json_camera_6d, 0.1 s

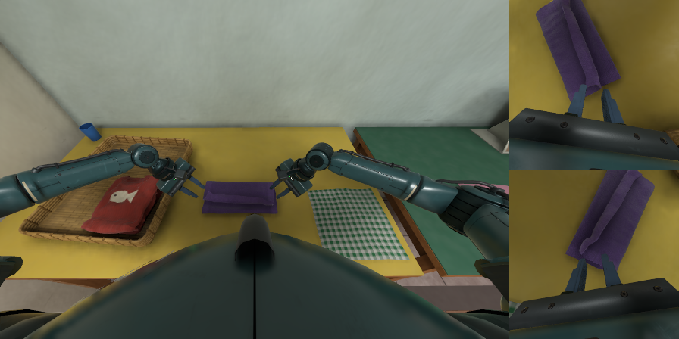R 78 76 608, -47 53 70, -59 -78 20, 28. L -201 73 608, 47 53 70, -58 78 -20, 29. Base. Head 0 50. Camera 588, 0 -64 -77
{"right": {"position": [0.078, 0.076, 0.608], "rotation": [-0.660, 0.319, -0.680, -0.588, -0.783, 0.204], "gripper": 0.028}, "left": {"position": [-0.201, 0.073, 0.608], "rotation": [0.662, 0.316, -0.680, -0.585, 0.785, -0.205], "gripper": 0.029}, "base": [0.000, 0.000, 0.000], "head": [0.000, 0.871]}

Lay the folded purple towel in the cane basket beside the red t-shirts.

{"right": {"position": [0.081, 0.074, 0.603], "rotation": [-0.661, 0.317, -0.680, -0.589, -0.781, 0.207], "gripper": 0.028}, "left": {"position": [-0.204, 0.071, 0.604], "rotation": [0.661, 0.316, -0.680, -0.586, 0.784, -0.205], "gripper": 0.029}, "base": [0.000, 0.000, 0.000], "head": [0.000, 0.869]}
